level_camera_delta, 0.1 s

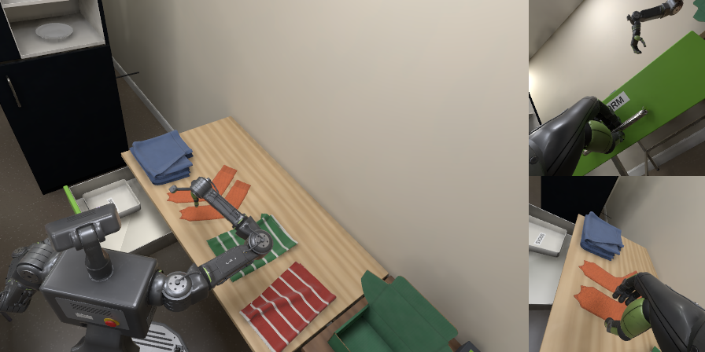R -123 1208 980, 0 100 0, -15 0 99, 37, tips 15 21 124, 21 73 125, 4 72 125, -12 73 121, -28 75 109. L -652 1510 934, 65 57 50, -46 82 -33, 0, tips 15 -40 124, 21 -54 125, 5 -53 125, -12 -57 122, -28 -55 109. Base. Camera 2217, 10 72 69, 99 -14 0

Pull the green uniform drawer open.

R500500500500500500499t500500500i500501500m500500500l500500500 L493498496499500499500t505464480i499517492m500509495r501505498l501502499 B500500500
